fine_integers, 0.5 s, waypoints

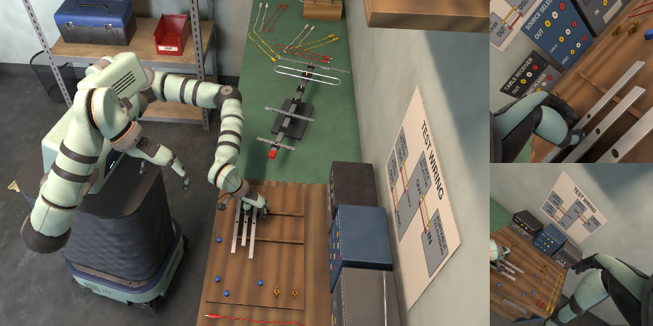R 483 -266 454, 0 0 -100, 100 0 0, 81, tips 13 -10 103, 18 89 104, 3 90 105. L 621 -32 34, 0 0 -100, -98 -21 0, 19, tips 13 -23 104, 17 -55 105, 4 -55 106. Base. Camera 814 -737 1134, -20 62 -76, 95 30 -1
48335,-26583,45414,-22205,-22162,3,8060,1263,-1037,10329,1783,8901,10427,340,8965,10527,62065,-3236,3356,24397,-19725,-16,1888,1317,-2342,10428,1743,-5451,10533,364,-5530,10569,0,0,0

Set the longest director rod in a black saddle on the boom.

48339,-26605,45403,-22206,-22162,-6,8060,1258,-1031,10331,1785,8895,10429,337,8960,10529,61557,-3339,3256,24402,-19726,-17,1904,1312,-2335,10426,1746,-5486,10462,366,-5589,10568,0,1,0
